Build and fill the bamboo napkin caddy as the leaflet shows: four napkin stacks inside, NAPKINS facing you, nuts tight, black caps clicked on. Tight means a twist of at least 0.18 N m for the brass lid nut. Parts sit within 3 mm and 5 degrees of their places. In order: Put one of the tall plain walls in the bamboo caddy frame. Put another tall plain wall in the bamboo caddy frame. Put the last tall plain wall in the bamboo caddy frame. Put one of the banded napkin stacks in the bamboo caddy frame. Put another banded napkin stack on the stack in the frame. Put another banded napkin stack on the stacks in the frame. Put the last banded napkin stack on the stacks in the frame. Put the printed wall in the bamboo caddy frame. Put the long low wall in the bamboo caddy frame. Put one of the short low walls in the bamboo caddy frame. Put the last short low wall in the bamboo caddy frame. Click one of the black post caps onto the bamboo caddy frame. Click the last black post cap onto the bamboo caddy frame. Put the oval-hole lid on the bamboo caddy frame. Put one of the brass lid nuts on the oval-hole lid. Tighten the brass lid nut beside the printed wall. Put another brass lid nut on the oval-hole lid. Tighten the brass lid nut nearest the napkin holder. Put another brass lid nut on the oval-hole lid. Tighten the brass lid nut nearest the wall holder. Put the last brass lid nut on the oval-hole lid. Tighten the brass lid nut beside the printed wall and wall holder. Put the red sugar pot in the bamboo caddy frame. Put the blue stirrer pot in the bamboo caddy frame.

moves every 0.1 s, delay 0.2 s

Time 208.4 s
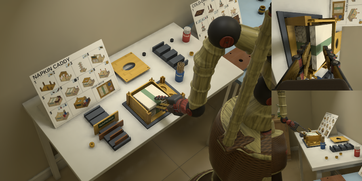C549 R525835521451564560459423549034e571689478

R498501505
R497500506
R497498505
R499498503
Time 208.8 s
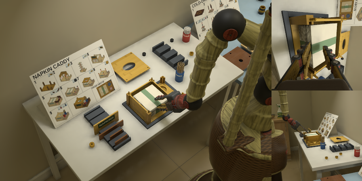C549 R525836521455571555454429554034e575685482

R500498501
hold
R503489497498500499500
R507475492496500497500
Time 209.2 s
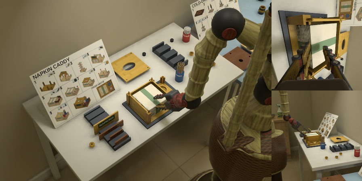C549 R524836523455571555454429554034e574685483

R502466491492500494500
R490466492488500490500
R475474492487500490500
R466487491489500491500
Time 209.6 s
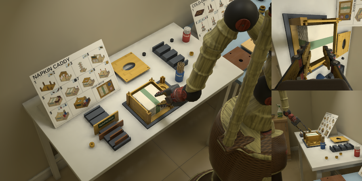C549 R525826520461578549450437559034e583675483

R463495490490500492500
R464497490491500493500
R467498491493500495500
R469499491493500496500
